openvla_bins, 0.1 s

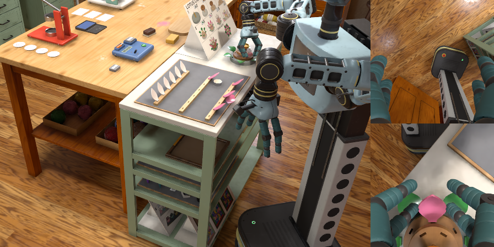R 320 -340 2161, 8 98 17, -97 12 -21, 37, tips 19 -27 131, 19 27 131, -19 27 131, -19 -27 131. L 198 36 1198, -3 81 59, -48 -53 70, 112, tips 19 66 131, 19 -66 131, -19 -66 131, -19 66 131. Base. Camera 1918, 3 -81 -59

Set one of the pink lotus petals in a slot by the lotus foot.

128 129 129 128 128 128 85 128 128 128 128 128 128 128 128 128 128 128 128 128 128 128 128 128 128 255 128 128 128 128 128 128 128 128 128 128 128 128 128 128 128
